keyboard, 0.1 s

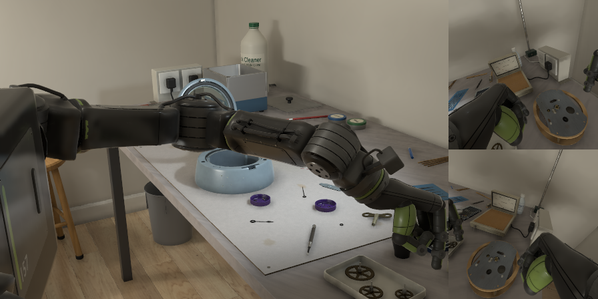R 348 431 553, -6 92 39, 93 -9 34, 0, tips 21 44 81, 17 48 125, 6 44 74, -10 40 66, -22 39 59. L 285 431 710, 24 92 -32, -91 9 -41, 0, tips 21 -44 80, 18 -48 124, 6 -43 75, -10 -40 66, -22 -39 59. Base. Camera 554, -1 33 94, 100 4 0

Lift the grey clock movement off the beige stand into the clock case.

R> a1 f6 w3 L> d2 f5 s6
